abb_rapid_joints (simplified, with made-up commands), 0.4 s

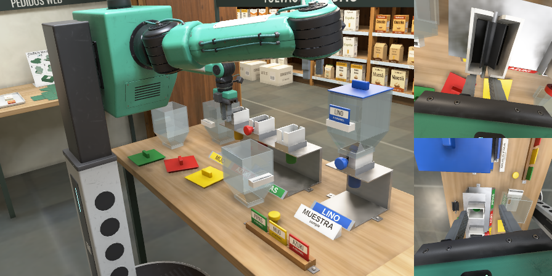R joints 104 68 -94 115 98 -96 -55, 503 -358 434, 0 0 -100, -98 -21 0, 60. L joints 64 33 -86 112 67 -89 -102, 478 93 188, -1 0 -100, 0 -100 0, 24. Torso joints 743. Base. Camera -396 -1209 710, 48 80 -36, 84 -53 -8
T_ROB_R: MoveAbsJ [104.3,68.0,-94.3,115.0,98.5,-95.5,-54.7], v10, fine, tool0;
T_ROB_R: g_MoveTo 60.3;
T_ROB_L: MoveAbsJ [64.4,33.1,-86.0,111.8,66.6,-88.6,-101.8], v10, fine, tool0;
T_ROB_L: g_MoveTo 23.7;
Set_torso [743.2];
Set_base [0.0,0.0,0.0];

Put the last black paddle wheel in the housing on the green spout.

T_ROB_R: MoveAbsJ [97.4,59.7,-96.2,110.5,93.5,-88.6,-51.3], v300, fine, tool0;
T_ROB_R: g_MoveTo 32.3;
T_ROB_L: MoveAbsJ [67.8,39.5,-82.4,120.3,72.1,-92.7,-100.9], v200, fine, tool0;
Set_base [0.1,0.0,0.0];
